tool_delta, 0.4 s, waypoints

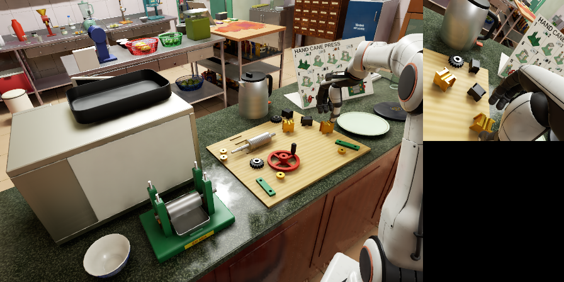R 420 523 907, 0 100 -1, -11 1 99, 58, tips 21 27 177, 30 106 178, 6 106 178, -18 106 173, -54 175 121. Base. Camera 626, -5 56 83, 100 9 0

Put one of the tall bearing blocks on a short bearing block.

R494506509498500498501t500500500i500500500m500500500l500500500 B500500500
